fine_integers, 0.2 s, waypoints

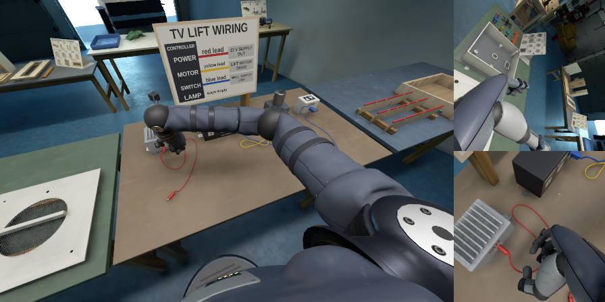R 594 40 108, 28 57 -77, 22 -82 -53, 13, tips 17 27 106, 18 66 107, 7 44 74, -10 41 65, -21 40 59. L 452 470 479, 99 9 -11, 13 -91 40, 96, tips 15 12 123, 21 -106 124, 4 -106 125, -13 -107 122, -28 -104 102. Base. Head -22 49. Camera 122 -29 564, 60 -24 -76, -37 -93 0
59372,4037,10827,-24990,-1732,-4575,1258,1715,2733,10596,1773,6619,10739,661,4361,7412,-979,4080,6507,-2112,3960,5890,45195,47008,47937,21204,5503,19459,9600,1504,1196,12309,2111,-10564,12424,395,-10617,12530,-1256,-10691,12154,-2814,-10438,10222,0,0,0,-3802,8611

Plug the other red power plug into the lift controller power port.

56352,3944,10897,-24049,-7445,-4351,1217,1720,2747,10588,1742,6681,10736,662,4364,7425,-979,3980,6583,-2127,3872,5946,45262,46929,47948,21201,5508,19463,9600,1503,1195,12310,2112,-10563,12425,395,-10616,12531,-1257,-10692,12153,-2815,-10437,10222,2,0,7,-3800,8610
